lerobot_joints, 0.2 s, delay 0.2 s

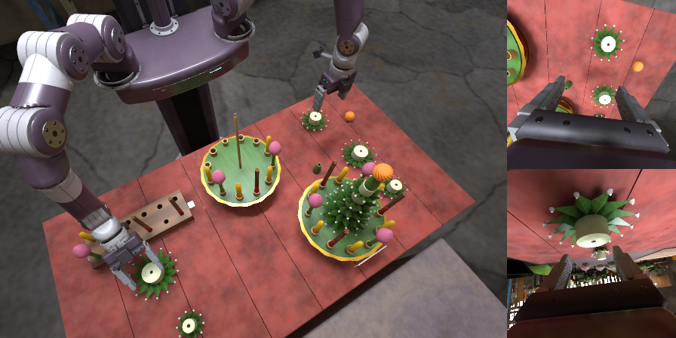R joints 34 67 22 83 -49 -42 9, 538 -378 855, 73 11 -68, -15 99 0, 76. L joints 29 31 14 112 0 24 -29, 373 363 1005, 0 0 -100, 0 100 0, 94. Torso joints 814. Base. Camera 766 -149 1662, -40 23 -89, 50 86 0
{"right_j1.pos": 34.2, "right_j2.pos": 66.5, "right_j3.pos": 22.1, "right_j4.pos": 82.9, "right_j5.pos": -48.9, "right_j6.pos": -41.6, "right_j7.pos": 8.7, "right_grip.pos": 81, "left_j1.pos": 29.3, "left_j2.pos": 30.8, "left_j3.pos": 13.6, "left_j4.pos": 112.0, "left_j5.pos": -0.1, "left_j6.pos": 23.6, "left_j7.pos": -29.2, "left_grip.pos": 100, "t1.pos": 814.4, "forward.pos": 0.0, "left.pos": 0.0, "turn_left.pos": 0.0}

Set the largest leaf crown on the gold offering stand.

{"right_j1.pos": 33.4, "right_j2.pos": 71.8, "right_j3.pos": 22.8, "right_j4.pos": 78.7, "right_j5.pos": -46.7, "right_j6.pos": -42.7, "right_j7.pos": 6.7, "right_grip.pos": 81, "left_j1.pos": 29.3, "left_j2.pos": 30.8, "left_j3.pos": 13.6, "left_j4.pos": 112.0, "left_j5.pos": -0.1, "left_j6.pos": 23.6, "left_j7.pos": -29.2, "left_grip.pos": 100, "t1.pos": 814.5, "forward.pos": 0.1, "left.pos": 0.1, "turn_left.pos": 0.0}
